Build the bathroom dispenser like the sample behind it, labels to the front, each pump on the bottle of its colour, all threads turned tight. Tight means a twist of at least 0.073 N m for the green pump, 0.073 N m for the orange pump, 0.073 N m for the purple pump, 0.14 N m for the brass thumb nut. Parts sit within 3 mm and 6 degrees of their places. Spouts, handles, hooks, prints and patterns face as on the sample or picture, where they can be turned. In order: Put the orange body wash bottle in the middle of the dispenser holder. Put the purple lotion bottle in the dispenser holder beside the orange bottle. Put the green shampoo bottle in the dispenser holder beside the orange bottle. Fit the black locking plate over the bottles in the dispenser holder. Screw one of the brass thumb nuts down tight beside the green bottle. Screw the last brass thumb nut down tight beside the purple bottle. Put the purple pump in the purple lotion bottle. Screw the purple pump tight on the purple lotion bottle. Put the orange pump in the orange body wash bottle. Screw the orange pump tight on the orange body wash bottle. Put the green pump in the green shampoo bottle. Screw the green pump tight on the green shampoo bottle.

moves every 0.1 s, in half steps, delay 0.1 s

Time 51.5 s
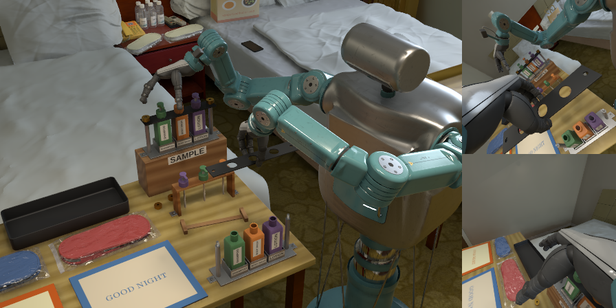C534 R450701623474577441408500540096t515488623i521606624m504606625e508723678 L515707561500600500547500412040t514480624i524425625m506425625e580682502

L500518500
L502538498
L502566498
L502588498
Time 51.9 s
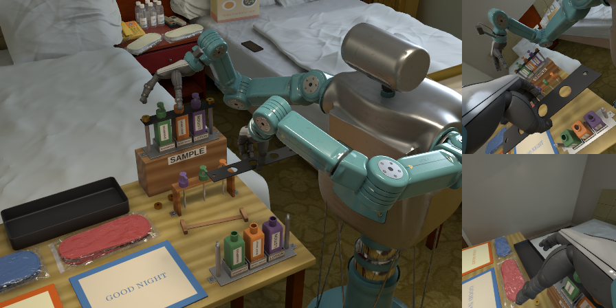C534 R450701623474577441408500540096t515488623i521606624m504606625e508723678 L515712561500600500548500412040t514480624i524425625m506425625e580684501

L502606496e508556479
L502614496e510558481
L503616496e506560487
L504614498e507562491
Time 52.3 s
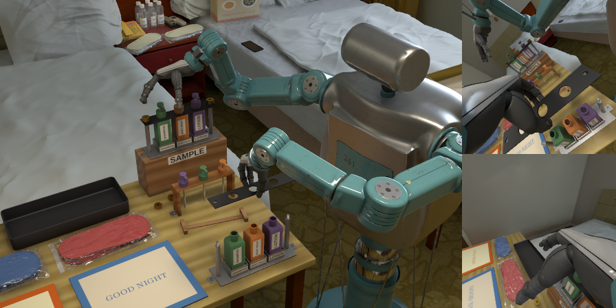C534 R450701623474577441408500540096t515488623i521606624m504606625e508724678 L515734560500600500547500412040t514480624i524425625m506425625e581695497

L502606498e507558495
L500594498e506552499
L500570498e504538502
L502546500e502524502
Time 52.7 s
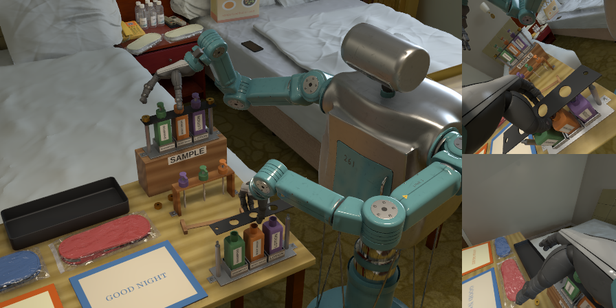C534 R450701623474577441408500540096t515488623i521606624m504606625e508723678 L516755560500600500547500412040t514480624i524425625m506425625e583707496

L500522500
hold
L500500500t503485497
hold
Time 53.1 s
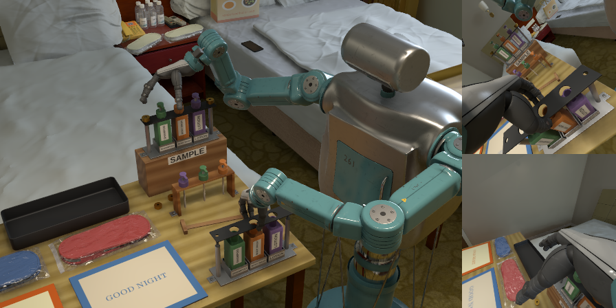C534 R450701623474577441408500540096t515488623i521606624m504606625e508723678 L516759560500600500547500412040t515480624i524425625m506425625e583711496

hold
hold
L500508500502502500500
L498516500502502498500
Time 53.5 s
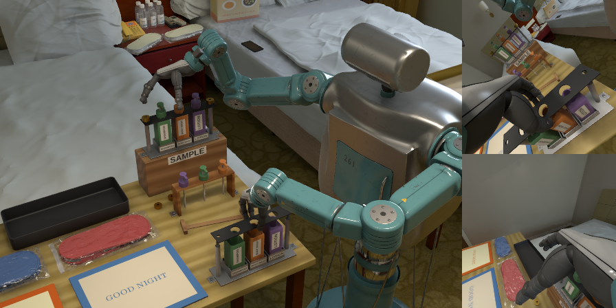C534 R450701623474577441408500540096t515488623i521606624m504606625e508723678 L516760560500600500547500412040t516481624i524425625m506426625e583711496

L498518500502502498500
L500514500t500485497m500508498
hold
hold
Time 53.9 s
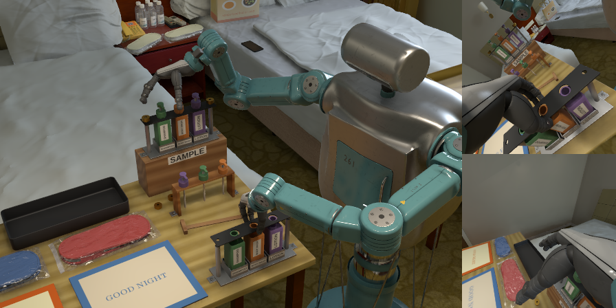C534 R450701623474577441408500540096t515488623i521606624m504606625e508723678 L516763560501600501546500411040t516481624i524425625m507426625e583713497

L500500500
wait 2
L500504500502500504500
L500508500503500506500
L500510498502500504500
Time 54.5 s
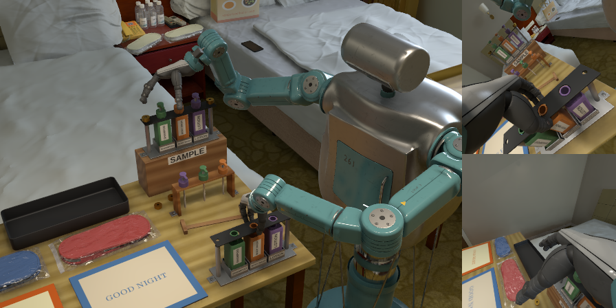C534 R450701623474577441408500540096t515488623i521606624m504606625e508723678 L515764560499600502546502411040t516481624i524425625m507426625e584714496

L500512500
L500514500
L500514500
L500512500
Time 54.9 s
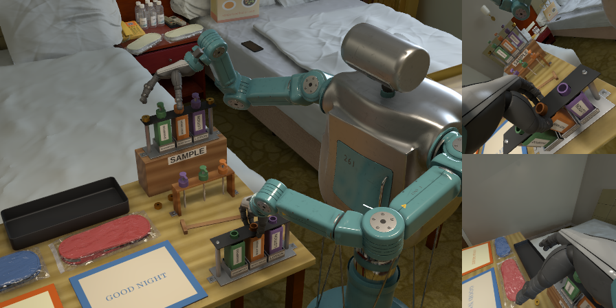C534 R450701623474577441408500540096t515488623i521606624m504606625e508723678 L515766559499600502546503411040t516481624i524425625m507426625e584716497

L500510500
L500506500
hold
hold
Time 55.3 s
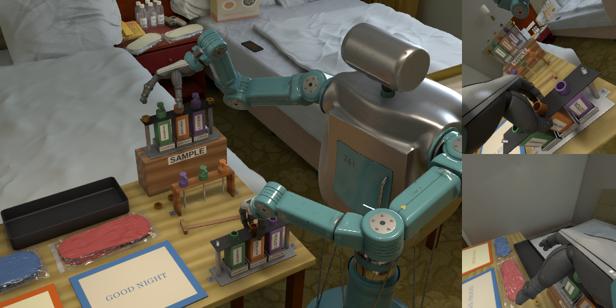C534 R450701623474577441408500540096t515488623i523605624m505606625e508723678 L515768560499600502546503411040t516480624i524425625m507426625e584717497

hold
Ri501500500
Ri502500500m501500500
Rm502500500
Ri502500500m502500500
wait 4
R500510502502506500500t500505501i500492501m500494500 Lt500492499i499504499m500504499
R500520502504512498500t500510501i500486501m500489500e508494515 L500498500t500501500i500501500m500501500
R502536502507518495500t500511501i500486500m500488500e514486529 Li500499500m500499500
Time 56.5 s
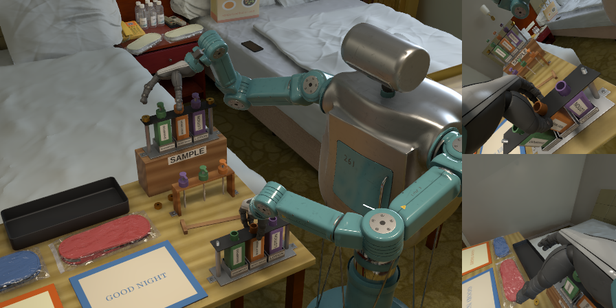C534 R450703623473577443410500543091t515493624i524597626m506601625e509723679 L515768559499600503546503411041t515482624i524425625m507425625e584717497

R502546504511524495500t500513500i500489500m500488500e512476529 L500496500t500501500i500498500m500498500
R502558504513530492500t500512500i500488500m500488500e510466529 L500484500t500501500i500497500m500497500
R500562504513534492500t500512500i500487500m500488500e508450531 L500468500t500502500i500497500m500497500
R501566506513534490500t500512500i500488500m500488500e500448520 L502444498502498498500t500507500i500493500m500493500
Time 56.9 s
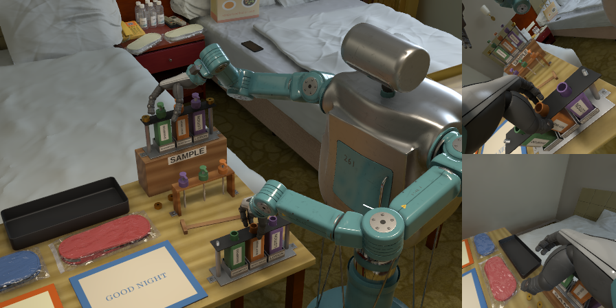C534 R450712624467583454419500558064t515506624i524583625m506587625e510719684 L515765559499600502546503411045t515483624i524423625m507423626e584716497

R501566508511536489500t500511500i500495500m500489500e489476495 L505428493505492493500
R501566508511536489500t500508500i500497500m500495500e481502474 L519422477508484485500i500496500
R500566504511534489500t500503500m500496500e480516468 L535428459512478480500
R500564502510532487500t500498500m500499500e480512470 L550446444513476478500
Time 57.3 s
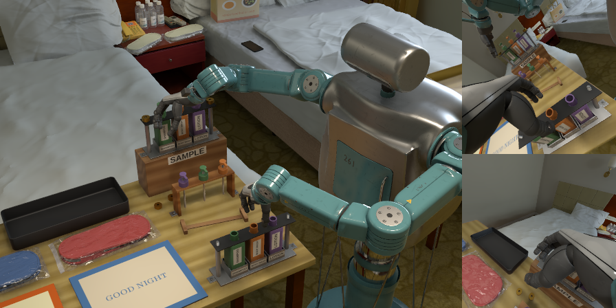C534 R450728627464589472438500579042t515518624i524575625m506576625e508714683 L519749555507599508555503417057t515489624i524417625m507417625e587708491

R500560502508532487500t500504499i500496499m500496499e479484474 L559464436513476478500
R500562504508532487500t499500500i500499500m500499500e480466482 L562476432516476480500
R501562506506532487500t500507499i500497499m500497499e479460478 L564482430516476480500
R501566508506534485500t500500501i500502500m500501500e478468472 L566488427518476480500
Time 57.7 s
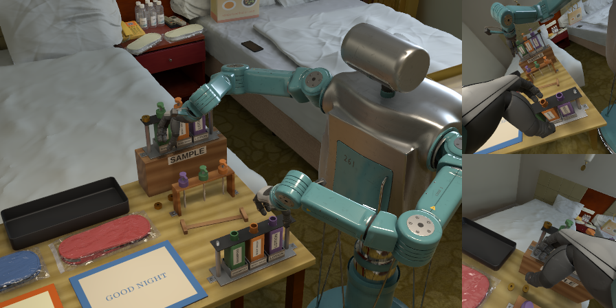C534 R450740628467593483456500590039t515519624i524573625m506573625e505711679 L531743544517597519568503427058t515490624i524417625m507417625e597706482

R499566508506534485500e480480470 L570490427520474481500
R499566508506534485500i500502501e479494462 L571490425520474481500
R499566506504534483500t500499500e481504462 L571488425520476483500
R499568506504534483500e483512462 L569490425520476483500
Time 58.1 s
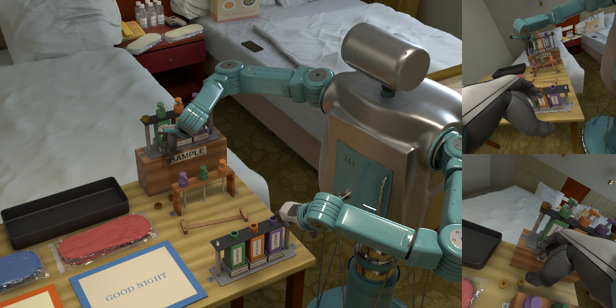C534 R451755630475597495482500598040t515520625i524574625m506574625e499707671 L547740527524589538582502442058t515490624i524417625m507417625e621708471

R499568506502534484500e485516462 L569490425522474485500
R499568508500534484500e487520461 L566490429520476485500
R499566508500534484500 L559492438519480488500
R497566508500534484500 L545494454515486492500
